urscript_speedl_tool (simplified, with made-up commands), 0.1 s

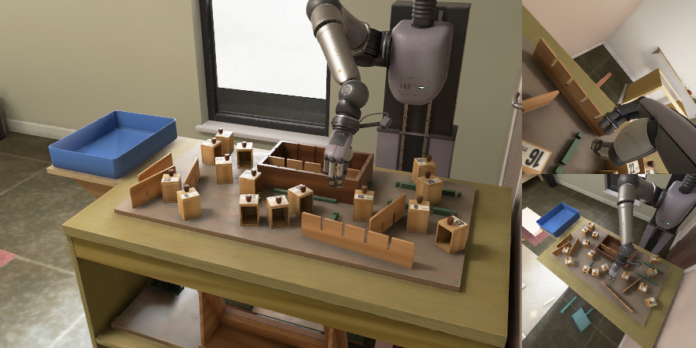R 165 582 1081, 0 100 2, -49 2 -87, 16, tips 13 25 104, 20 54 105, 6 54 105, -9 34 55. Base. Camera 721, -1 46 89, 100 3 0

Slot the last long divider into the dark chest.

speedl(in_tool([0.146, 0.151, 0.031, 0.05, -0.03, 0.14]), a=5)
rq_move(202)
set_thumb([0.000, 0.000, 0.000])
set_index([0.000, 0.000, 0.000])
set_middle([0.000, 0.000, 0.000])
set_ring([0.000, 0.000, 0.000])
set_base([0.000, 0.000, 0.00])
